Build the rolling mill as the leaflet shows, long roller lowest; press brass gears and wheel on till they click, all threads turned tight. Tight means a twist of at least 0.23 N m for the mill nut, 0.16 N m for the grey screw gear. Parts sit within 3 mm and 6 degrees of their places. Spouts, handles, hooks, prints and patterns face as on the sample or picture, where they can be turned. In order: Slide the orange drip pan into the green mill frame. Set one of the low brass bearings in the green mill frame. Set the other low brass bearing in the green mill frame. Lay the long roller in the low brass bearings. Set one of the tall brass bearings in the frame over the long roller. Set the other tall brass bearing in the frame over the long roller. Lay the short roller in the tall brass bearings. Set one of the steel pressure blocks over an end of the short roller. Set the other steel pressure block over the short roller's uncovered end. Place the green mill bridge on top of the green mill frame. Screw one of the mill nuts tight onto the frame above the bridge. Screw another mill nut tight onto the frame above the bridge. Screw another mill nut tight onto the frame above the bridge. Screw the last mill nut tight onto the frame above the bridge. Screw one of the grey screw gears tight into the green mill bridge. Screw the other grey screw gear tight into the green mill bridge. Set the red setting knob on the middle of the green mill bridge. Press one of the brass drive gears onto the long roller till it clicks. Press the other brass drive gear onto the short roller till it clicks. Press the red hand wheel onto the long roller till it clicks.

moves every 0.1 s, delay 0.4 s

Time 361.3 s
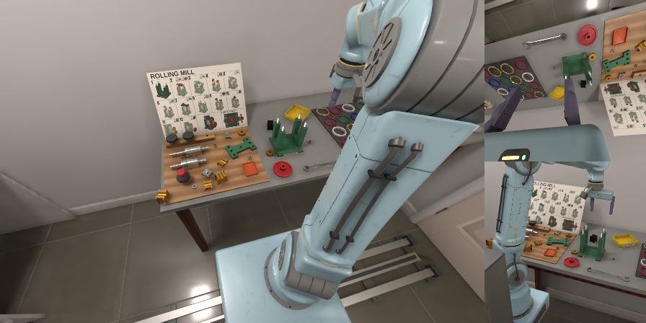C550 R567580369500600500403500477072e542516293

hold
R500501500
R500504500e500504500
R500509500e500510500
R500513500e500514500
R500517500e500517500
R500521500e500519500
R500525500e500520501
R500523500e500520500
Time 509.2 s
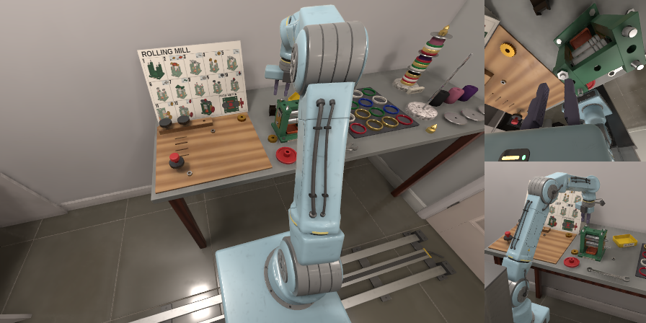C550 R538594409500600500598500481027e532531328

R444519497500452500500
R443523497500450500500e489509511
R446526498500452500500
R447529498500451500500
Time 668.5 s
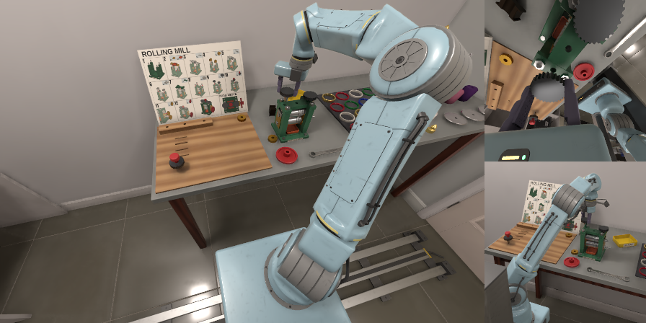C550 R546591400500600499589499455048e566533322

R500505500
R501505500
R501505500
R500503500
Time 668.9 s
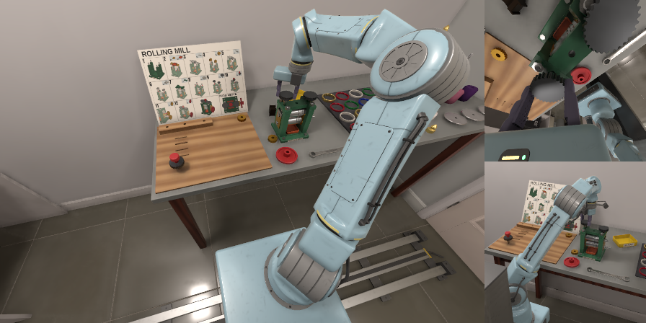C550 R546594401501600499593499463048e567533323

R500500500500501500500
R499501498500515500500
R496501494500535500500e495495494
R494501493500547500500
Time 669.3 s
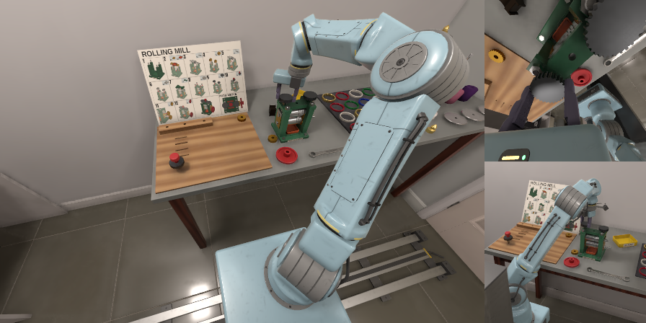C550 R546597401500600499593499463049e568534323

R493501494500549500500
R492501496500549500500
R491501497500549500500
R490501499500549500500
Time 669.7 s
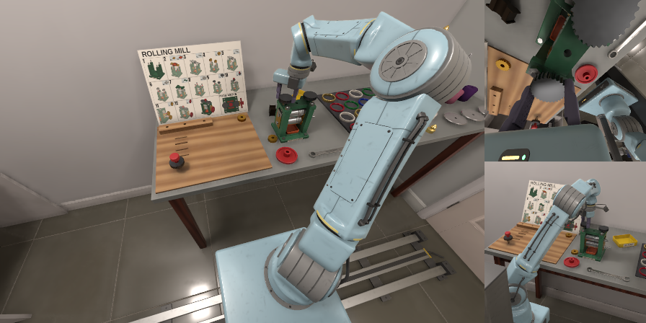C550 R545596399500600499581499441048e567533322

R490501501500550500500
R491501503500548500500
R491501505500549499500e489500504
R492501507500550499500
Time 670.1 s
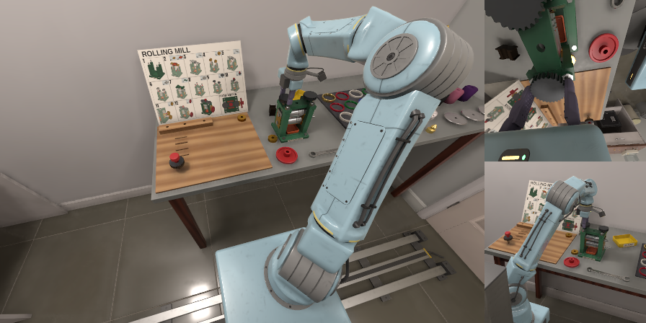C550 R541596397500600499520499402048e561529320

R493500508500551500500
R495501509500550500500
R496501510500550500500
R498501512499553500500
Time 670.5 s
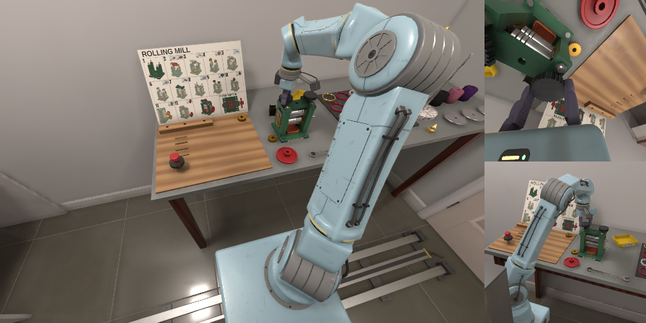C550 R537596398499600499447499415048e555528320

R500501512499552500500
R503500511500552500500e494505509
R505500511500553500500e495505508
R507500510500554500500e493504508
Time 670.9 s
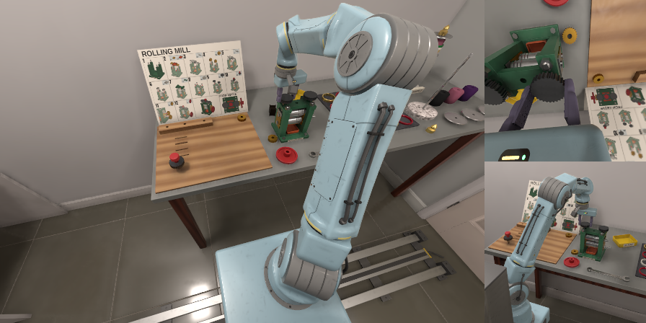C550 R534596401499600499403499477048e549528323

R509500508500555500500e492503507
R510500506500555500500e493502505
R511501504499555500500e494501504
R512501502499556500500e494500502
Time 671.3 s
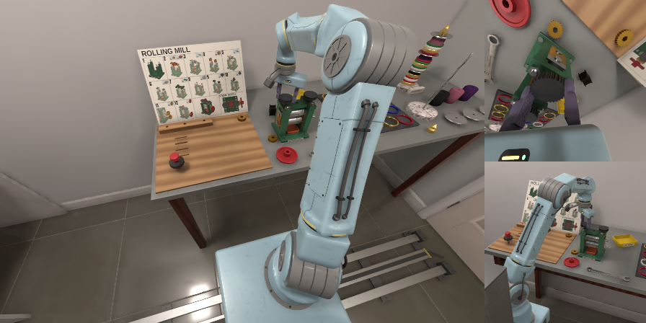C550 R535596406499600500416500554048e546530326

R512501500499555500500e494500500
R511501497499554500500
R510501495499553500500
R508501493499552500500
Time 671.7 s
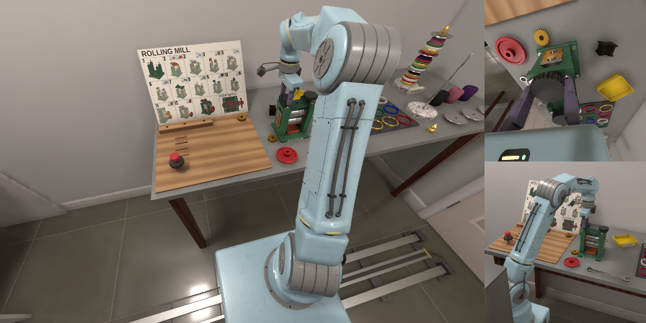C550 R539597409499600500485500599048e542531328

R507500492499553500500
R505500490499554500500
R503500490499553500500
R501501490499552501500
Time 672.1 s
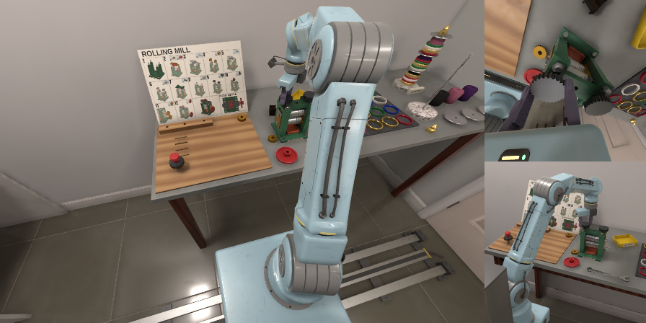C550 R544597408500600500563500578048e539530327

R499501491499548501500e494496493
R499501494500530501500
R499500498500511501500
hold
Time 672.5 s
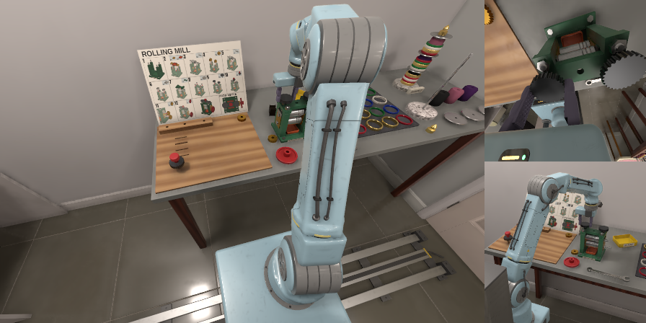C550 R546597403501600500600499509048e535528324

hold
R500501501500499500510
R500501501500499500509
hold
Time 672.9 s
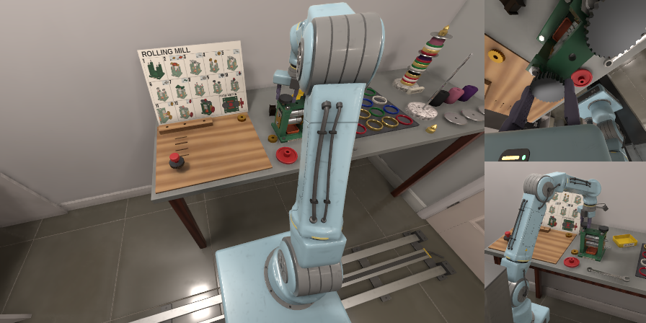C550 R546597401501600499593499462048e533527322

R499500500500500501500
R500500501500497501500
R502500504500479500500
R504500508500461500500
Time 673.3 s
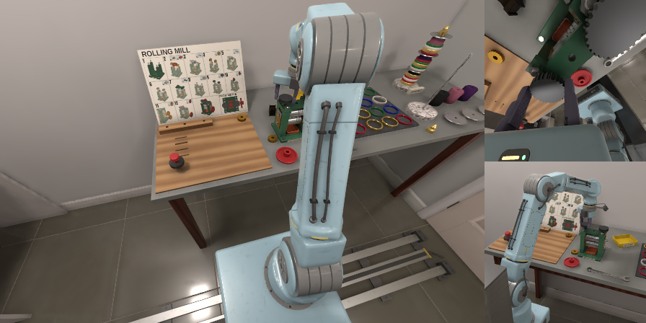C550 R546597401501600499593499463058e533527322

R504500511500451500500
R500499512500448500500
R495499512499446500500
R493500511499447500500
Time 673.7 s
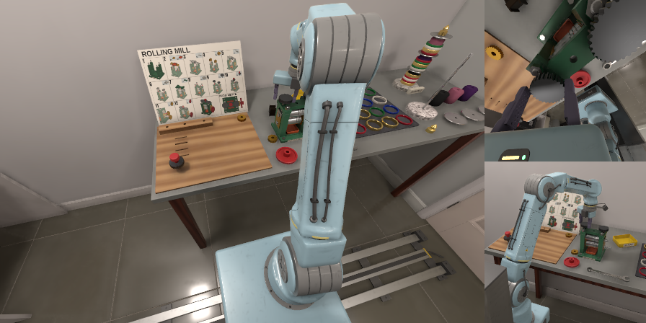C550 R546597401500600500597499475058e534527323

R491500510500446500500e511506508
R490500508500446500500
R488499505500444500500
R486500502500444500500
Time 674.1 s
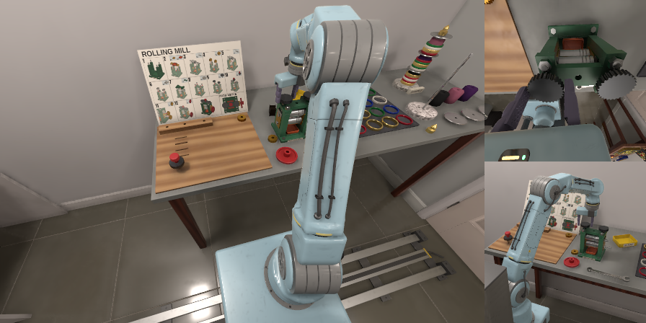C550 R546597406500600499587500550058e538530327

R486500499500443500500
R487500496499444500500
R488500494499444500500
R490500492500445500500
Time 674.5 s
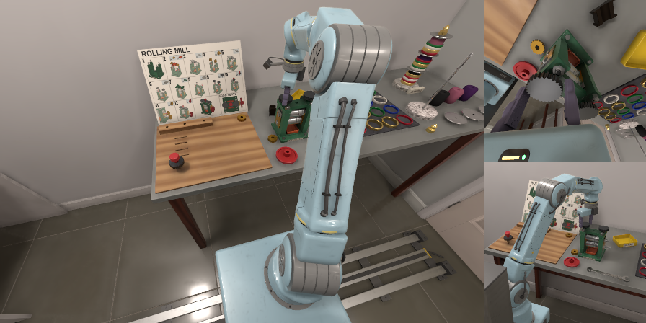C550 R542596410500600499521501598058e541532329

R492500489500444501500e511496492
R494500487500445500500e512495491
R497500487500446500500
R499500487499448500500
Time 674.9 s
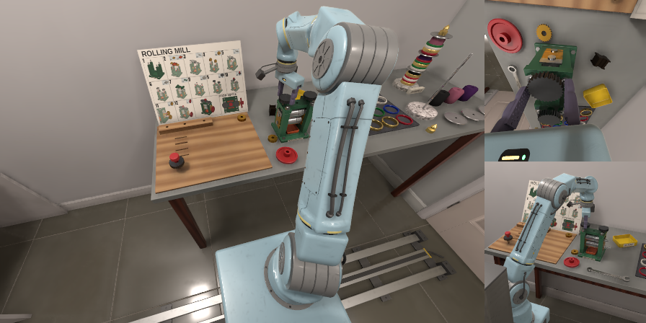C550 R536596409501600499440501580058e543531329

R503500488499449500500
R505500489500449500500
R506499489500449501500
R508500491500449500500e515498492
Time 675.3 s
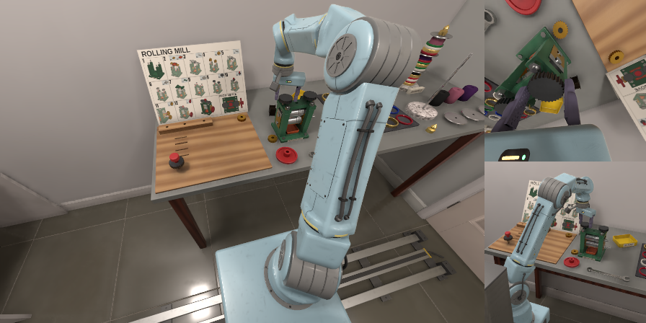C550 R533597403500600499400500507058e548529325

R510500493500450500500
R512500495500450500500
R512500497500451500500
R512500499499452500500
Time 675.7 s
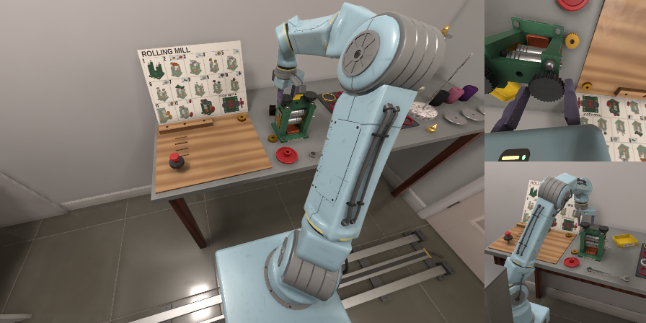C550 R535596398500600499424499435058e552527321

R512500501499451501500
R511500504500452501500e518508504
R510500506500452500500
R509501508500451500500
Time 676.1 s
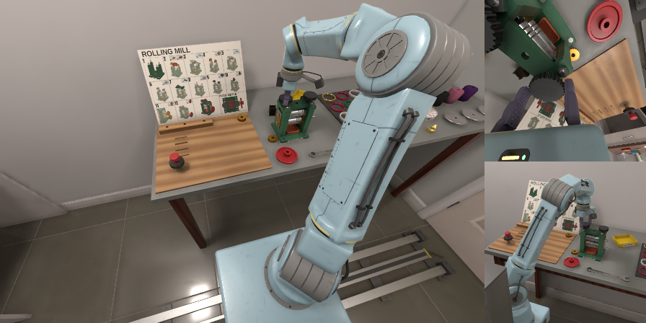C550 R540596396501600499489500401058e558528318

R507501509500451500500e525516512
R505500509500460500500e529520514
R501500506500481501500e515513509
R496500502500496500460e502504504
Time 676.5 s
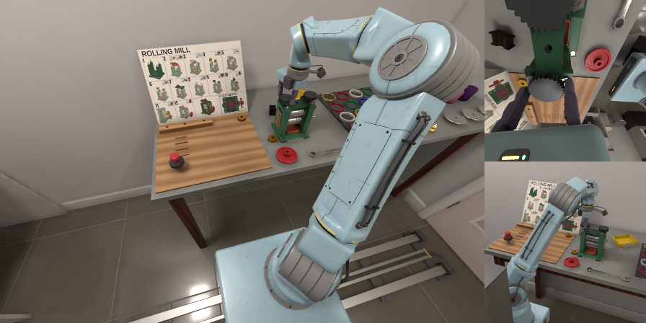C550 R545596397500600499560499420058e565531320

R497500500500500500460
R500500500500500500460
R500500500500500500460
R500500500500500500490
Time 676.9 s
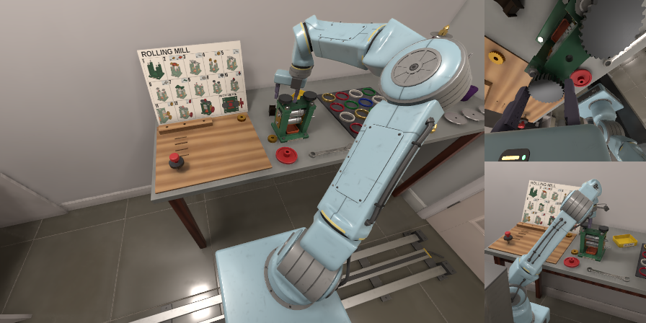C550 R546597401500600499593500463058e574537324

R500500500500500500490
R499500498500510500490e494496497
R497500495500529500500e485488492
R495500493500544500500
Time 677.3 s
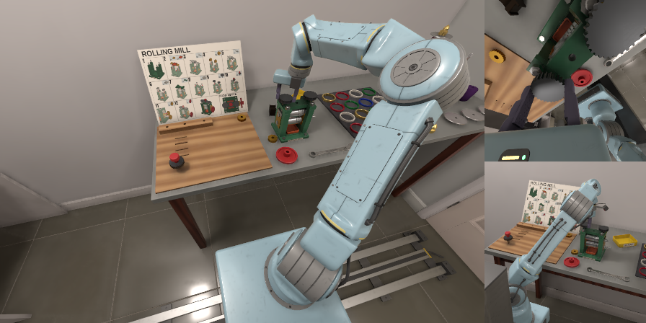C550 R546597401500600499593500463049e574537325

R493500493500548500500
R492500494500549500500
R491500496500548500500
R490500498500550500500
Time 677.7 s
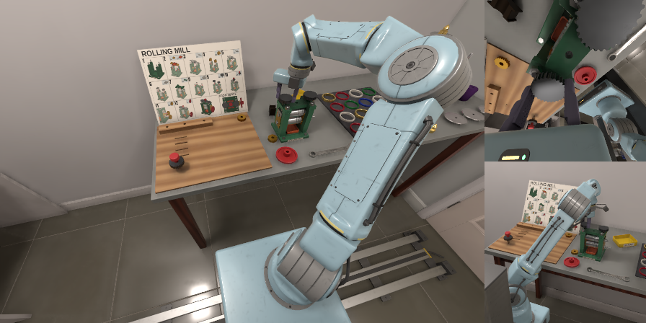C550 R545596400500600499584500445048e571535323

R489500500500550499500
R490500502500549499500
R490500504500549500500e489499504
R491500506500550500500e490501506
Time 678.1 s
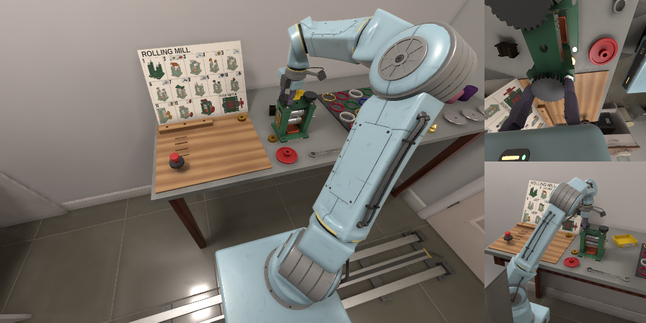C550 R542597397500600499525499403048e564530320

R492500508500550500500e488501507
R494500510500550500500e488502507
R495500511500551500500e488503508
R498500512500550499500e489503509
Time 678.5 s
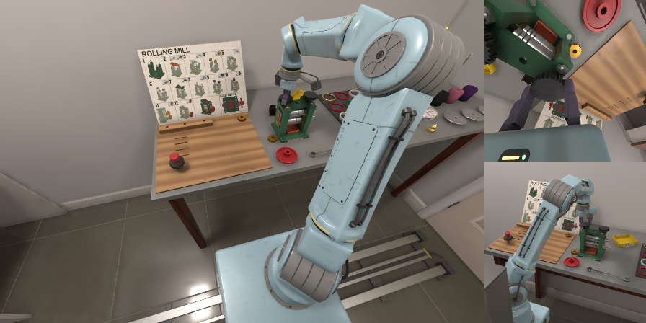C550 R538597397500600499451499413048e557529320

R500500513500552499500e490504509
R502500513500552499500e491504509
R505500512501553499500e491504508
R507500511500554499500e492504507
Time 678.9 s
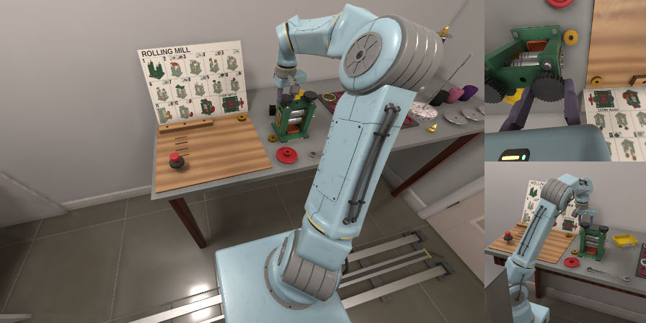C550 R535597401500600499404499472048e552529323

R509500510500554499500
R511500508500555499500
R512500506500555499500
R513500503500556499500
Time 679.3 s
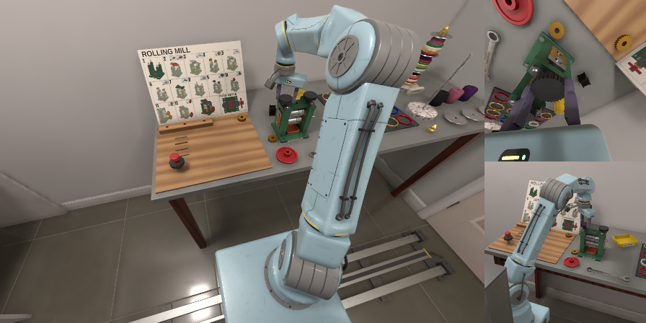C550 R535597405499600499413500550048e548530327

R513500501500556499500
R513500498499555499500
R511500496499553499500e496498497
R510500494499553499500e496497496
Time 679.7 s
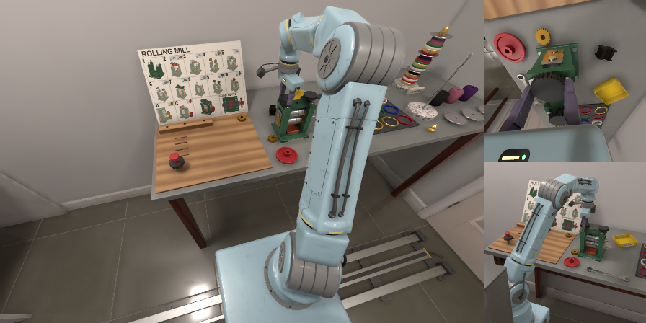C550 R539597409499600499478500597048e544531328

R509500492499553499500e494496494
R506500491499552500500
R504500490499551500500
R502500489500550500500
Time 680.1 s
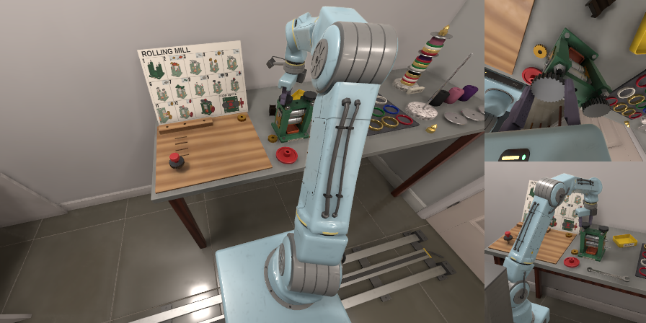C550 R543597408500600500558500582048e542530327

R500500489500551500500
R499500492499537500500
R499500496499517500500
R500500499500504500500
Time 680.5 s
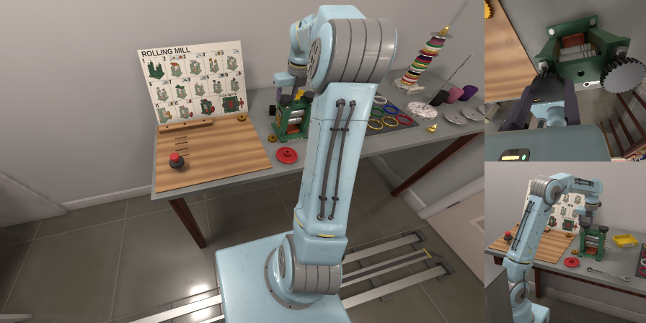C550 R546597404500600500599500516048e538528325

hold
R500500500500500500510
R500500500500500500509
hold
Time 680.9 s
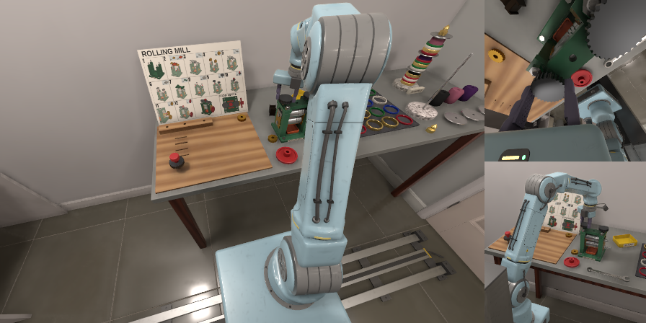C550 R546597401500600499593500463048e535527322

hold
hold
R502500503500487500500
R504500507500467500500
